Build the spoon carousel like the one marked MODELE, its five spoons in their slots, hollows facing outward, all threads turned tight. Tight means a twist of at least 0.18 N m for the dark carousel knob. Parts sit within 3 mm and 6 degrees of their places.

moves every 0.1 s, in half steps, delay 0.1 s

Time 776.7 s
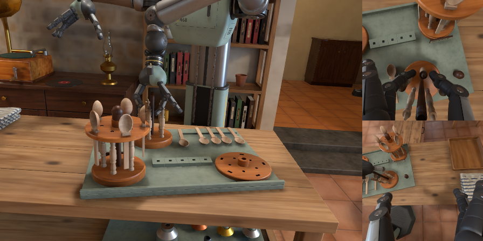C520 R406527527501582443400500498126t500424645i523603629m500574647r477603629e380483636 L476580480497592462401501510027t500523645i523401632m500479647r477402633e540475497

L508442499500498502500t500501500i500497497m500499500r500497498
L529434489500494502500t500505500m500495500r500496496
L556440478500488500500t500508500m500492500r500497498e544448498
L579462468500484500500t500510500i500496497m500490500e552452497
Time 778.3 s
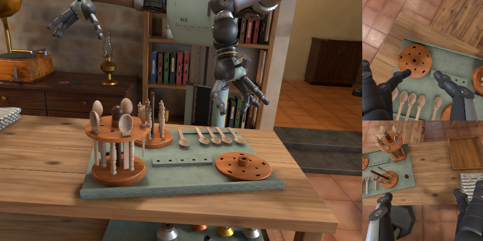C520 R406527527501582443400500498126t500424645i523603629m500574647r477603629e380483636 L544569451515592463408499461048t500533645i523397629m500468647r477398630e595468494

L535582486e507556489
L514588497500498498500e497572486
L502584502e493572489
L498568502
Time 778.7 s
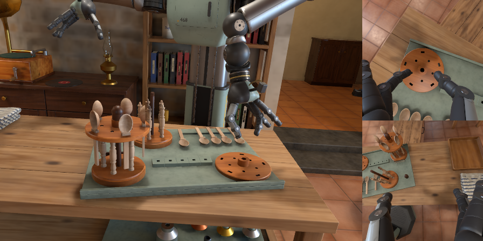C520 R406527527501582443400500498126t500424645i523603629m500574647r477603629e380483636 L551589448518592464410500456048t500533645i523397629m500468647r477398630e596482492

L500548502
L502524504
hold
L500498502500500502500
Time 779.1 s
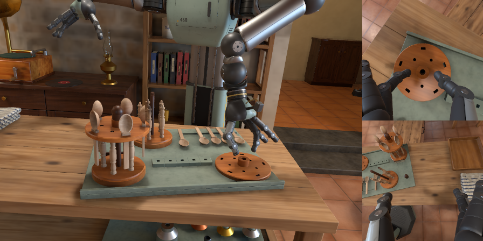C520 R406527527501582443400500498126t500424645i523603629m500574647r477603629e380483636 L551596448518591464410500456048t500533645i523397629m500468647r477398630e595486491

hold
L500502500
L500516500e498522498
L500532500e498538500
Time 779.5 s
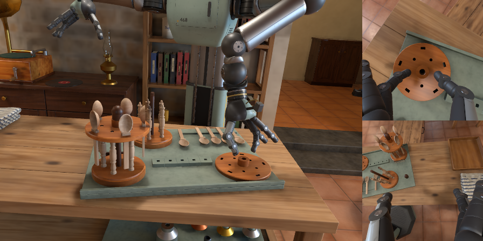C520 R406527527501582443400500498126t500424645i523603629m500574647r477603629e380483636 L551597448517592464410500456048t500533645i523397629m500468647r477398630e595488491

L500538502e492534499
L500532502t500498500m500503500e492522497
L500516502t500495500m500506500e494512499
Lt500491500m500509500
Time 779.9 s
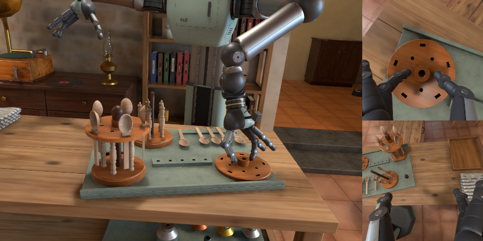C520 R406527527501582443400500498126t500424645i523603629m500574647r477603629e380483636 L551605448518592464410500456045t500532645i523397629m500470647r477398630e594493491

Lt500489500m500511500
L502500502t500488500m500512500
Lt500498499i500501501m500505498r500499499
Lt500496498i500504504m500511496r500501501
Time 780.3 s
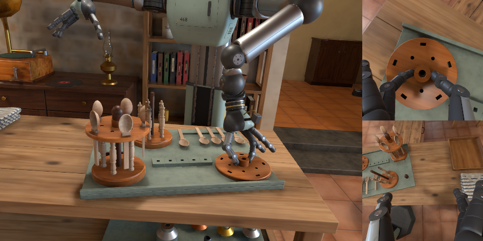C520 R406527527501582443400500498126t500424645i523603629m500574647r477603629e380483636 L551605448517592464410500456029t500524645i523397629m500477648r477398630e594493491

Lt500491496i500506505m500519492r500504504
L500494500t500487495i500506505m500521491r500507506
L500470502500502500500t500485495i500506505m500522491r500508506
L500442504500506500500i500506505r500507505
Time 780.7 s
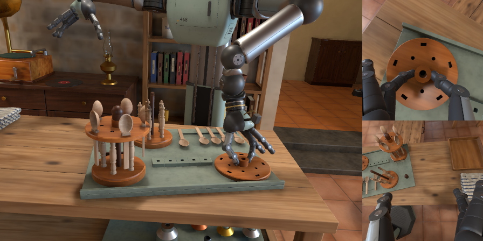C520 R406527527501582443400500498126t500424645i523603629m500574647r477603629e380483636 L551604448517592464410500456027t500524644i523403634m500479646r477403634e595492491

L497416506502514500500i500506505m500521492r500506504
L491400511504524500500i500506504r500507504
L487394511504528500500r500507504
L487394511504530500500i500503502r500507504
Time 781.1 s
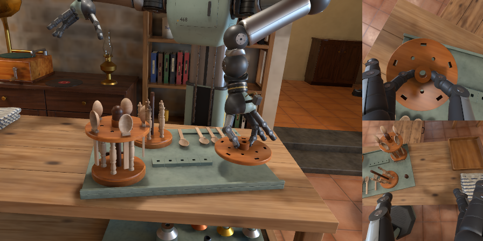C520 R406527527501582443400500498126t500424645i523603629m500574647r477603629e380483636 L549585449512592463405500469027t500524644i523410639m500479646r477412640e602481494

L481398514504532500500i500504502r500507504e526448518
L474400519504534500500e518450516
L460408526504536500500e505458512
L447424535504536502500i500504502r500503501e495464507
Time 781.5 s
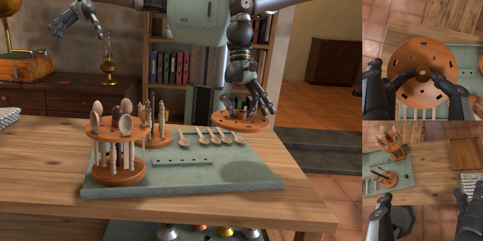C520 R406527527501582443400500498126t500424645i523603629m500574647r477603629e380483636 L542561454501593464400500498027t500523644i523415642m500479646r477418643e607470498

L430448543504536502500i500505503e472472497
L416470548502536500500e457482488
L413488553500532500500i500504502r500504502e446488485
L411496553500532502500i500501500e442490486
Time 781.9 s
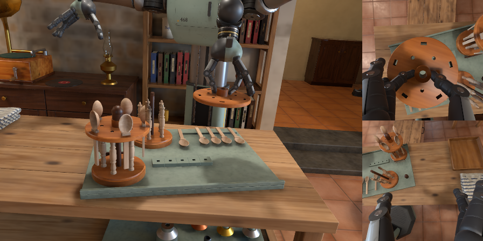C520 R406527527501582443400500498126t500424645i523603629m500574647r477603629e380483636 L524553464491594466403500524027t500523644i523419644m500479646r477419644e599465496

L411498553498532502500e438492486
L413498555498530502500i500501500m500522492e437494488
L413498555498530502500i500503501e435496490
L411498553496530502500e433496493
